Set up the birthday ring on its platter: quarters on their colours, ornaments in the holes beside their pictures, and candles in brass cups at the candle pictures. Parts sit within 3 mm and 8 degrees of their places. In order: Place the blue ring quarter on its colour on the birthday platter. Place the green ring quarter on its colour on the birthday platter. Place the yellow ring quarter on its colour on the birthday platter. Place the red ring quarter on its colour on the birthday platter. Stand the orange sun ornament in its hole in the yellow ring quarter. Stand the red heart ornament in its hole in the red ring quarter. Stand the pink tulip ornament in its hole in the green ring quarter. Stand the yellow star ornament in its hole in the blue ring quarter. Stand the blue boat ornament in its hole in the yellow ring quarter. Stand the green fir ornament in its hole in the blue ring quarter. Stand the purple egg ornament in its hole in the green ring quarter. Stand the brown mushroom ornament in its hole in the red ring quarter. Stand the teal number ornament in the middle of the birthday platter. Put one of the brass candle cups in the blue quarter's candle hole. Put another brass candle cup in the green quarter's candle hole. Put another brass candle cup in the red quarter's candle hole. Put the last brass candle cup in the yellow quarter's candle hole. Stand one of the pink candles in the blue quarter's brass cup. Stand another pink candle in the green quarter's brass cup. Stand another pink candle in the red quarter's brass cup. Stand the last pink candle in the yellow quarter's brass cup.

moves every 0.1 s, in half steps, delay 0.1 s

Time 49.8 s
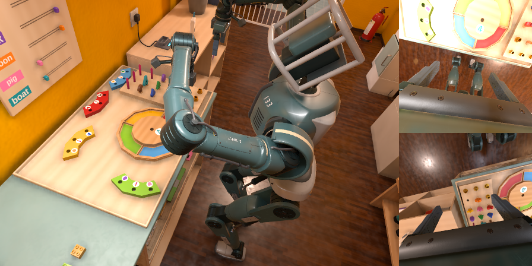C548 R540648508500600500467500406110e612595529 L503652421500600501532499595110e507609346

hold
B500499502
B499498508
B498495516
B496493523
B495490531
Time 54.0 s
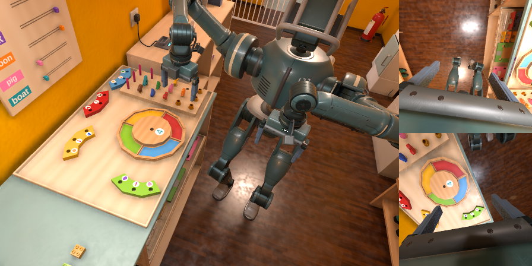C548 R502648427500600500584500446110e498595502 L578652371499600500415499553110e652609358

Re519476501
R493506510500508500460e515484510
R472518539500528500460e505508538
R454530565500546500460
R445536578500556500463
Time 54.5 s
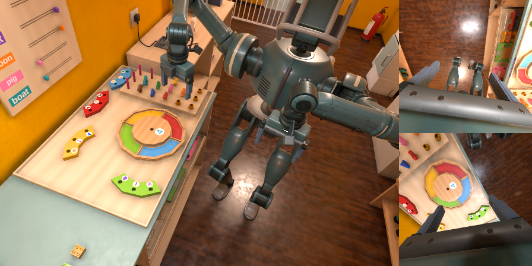C548 R498650433500600500576500435094e501593506 L578652371499600500415499552110e652609358

R442538581500560500500
R440540581501562502500
R440540581502562501500e505552567
R442540583502562499500e513542561
R442538583502562499500e524526556
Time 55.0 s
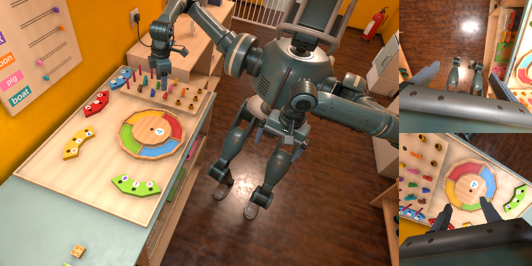C548 R482661454500600499529499404062e500607526 L578652371499600500415499553110e652609358

R440538583502562501500e531506545
R439538584502562501500e535490536
R439538584502562501500
R440538583501560502500
R440538583501560502500
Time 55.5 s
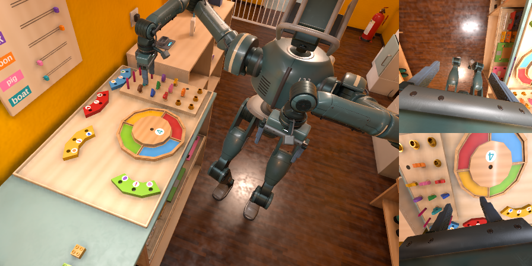C548 R466672476501600500472500404062e507609537 L578652371499600500415499553110e652609358

R440538583502560501500
R440538583502560501500
R440538583501562502500
R442538581501562502500e492500492
R442540581501560502500e486502487
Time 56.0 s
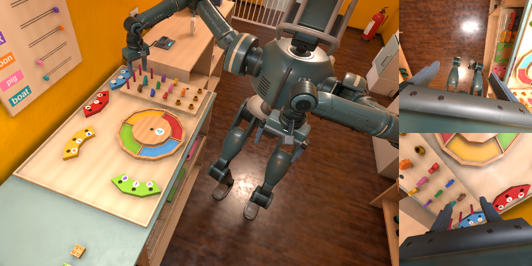C548 R450682499500600499424500435062e510609540 L578652371499600500415499553110e652609358

R442540581502560501500
R442538581502560499500
R442538581500560500500
R442540583501560502500
R442540583501560502500
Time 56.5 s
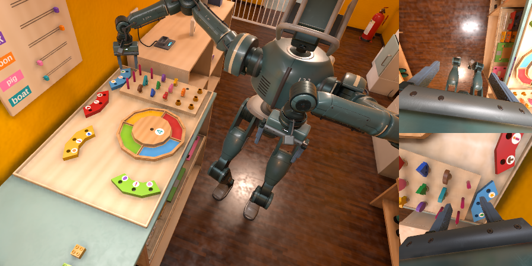C548 R434693521500600500401500487062e504614536 L578652371499600500415499553110e652609358

R446538574502558501500
R458532556502552501500
R470534540501538502500
R479546527501518502500
R488550516
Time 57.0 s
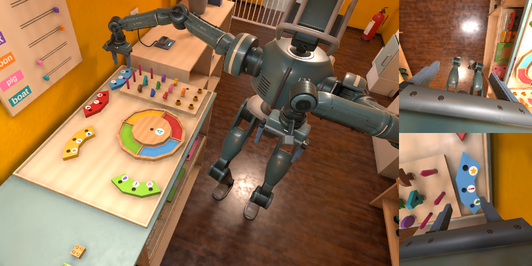C548 R422703537500600500405500532062e495629532 L578652371499600500415499553110e652609358

R494530508
hold
R500498500500500500500
hold
hold
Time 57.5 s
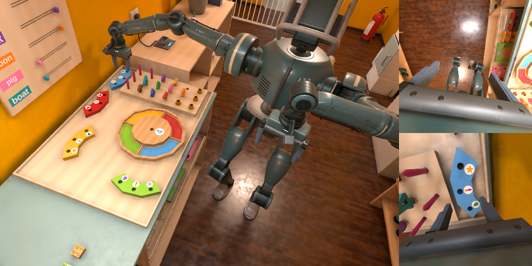C548 R421708539500600500405500532062e493635530 L578652371499600500415499552110e652609358

R498518492
R496534485
R495540483500502500500
R495534489498502501500
R498530494
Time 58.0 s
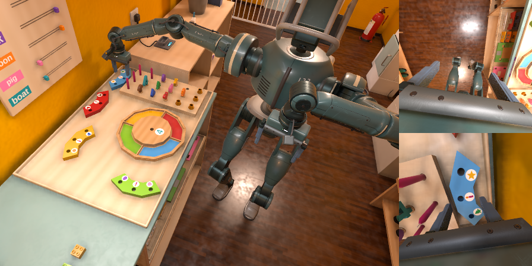C548 R420715536500600500406500533062e492639529 L578652371499600500415499553110e652609358

R499524496
R500514500
R500504500
hold
R500500500
hold
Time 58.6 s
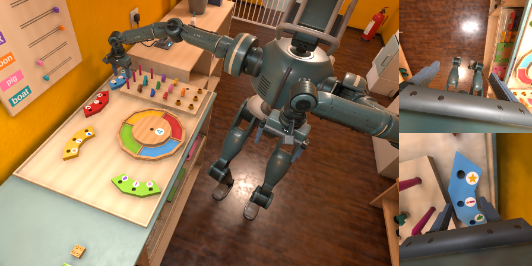C548 R420719535500600499406500533062e491642528 L578652371499600500415499553110e652609358

R498504501
R498508501
R500512500
R501512502
R501508502
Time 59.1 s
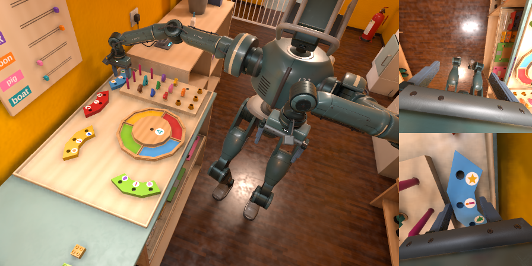C548 R419721535500600499406500533062e491644527 L578652371499600500415499553110e652609358

hold
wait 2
R500500500500500500460
R500500500500500500460
R500500500500500500460
R500500500500500500490
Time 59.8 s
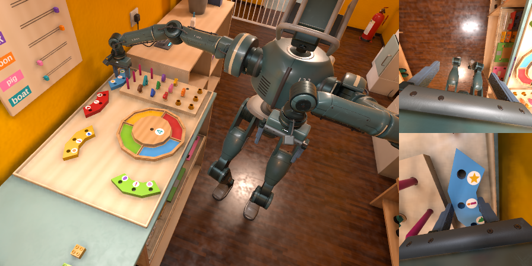C548 R420722536500600499406500533054e491644527 L578652371499600500415499553110e652609358

R500500500500500500490
R500500500500500500490
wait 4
R500476500
R499450498
R501434496
R506434490
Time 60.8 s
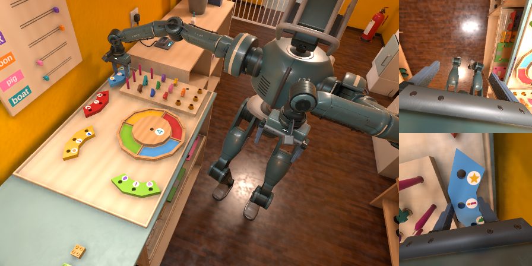C548 R420715535500600499405500533053e491641528 L578652371499600500415500553110e652609358

R508436483
R512438476
R517446466
R523454458
R528466451
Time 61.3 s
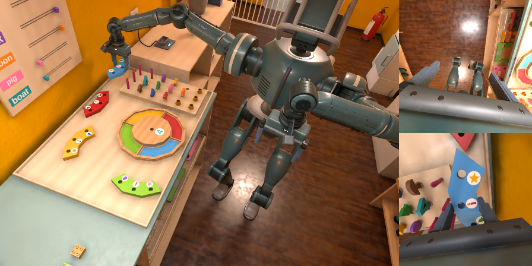C548 R423699529500600499405500533053e495627532 L578652371499600500415500553110e652609358

R530476444500504500500
R537488431501518502500
R544496419502532501500e515466502
R549502409502530501500
R550506405501522502500
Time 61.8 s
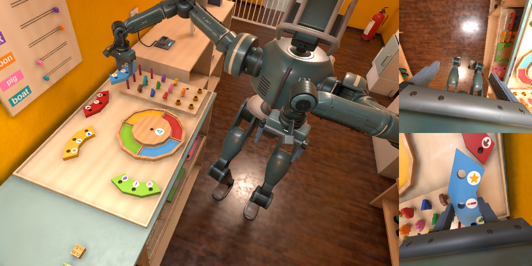C548 R433695511499600501412499547053e500616533 L578652371499600500415500553110e652609358

R552510404501518502500
R552508404501518502500
R554508404501518502500
R554508404500518500500
R552510404500518500500
